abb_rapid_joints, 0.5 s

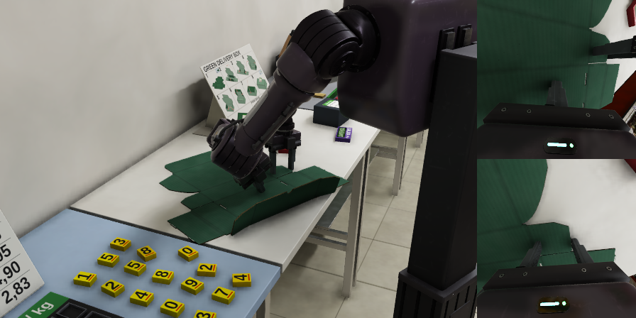R joints 57 8 -61 23 -69 -28 98, 562 -150 15, -7 6 -100, -12 -99 -5, 61. L joints 30 19 -49 68 -51 -26 92, 496 -2 16, 15 -49 -86, -9 -87 48, 0. Torso joints 915. Base. Camera -627 982 783, 71 -57 -41, -62 -78 0
T_ROB_R: MoveAbsJ [56.9,7.5,-61.3,22.9,-69.1,-27.9,98.4], vmax, fine, tool0;
T_ROB_R: g_MoveTo 60.9;
T_ROB_L: MoveAbsJ [29.9,18.6,-49.4,67.7,-51.0,-26.1,91.9], vmax, fine, tool0;
T_ROB_L: g_MoveTo 0.0;
Set_torso [914.9];
Set_base [0.0,0.0,0.0];

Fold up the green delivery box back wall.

T_ROB_R: MoveAbsJ [56.8,1.1,-26.0,8.1,-59.3,-56.3,67.6], vmax, fine, tool0;
T_ROB_R: g_MoveTo 60.1;
T_ROB_L: MoveAbsJ [29.8,17.3,-50.7,64.3,-48.6,-25.6,89.9], vmax, fine, tool0;
Set_torso [913.1];
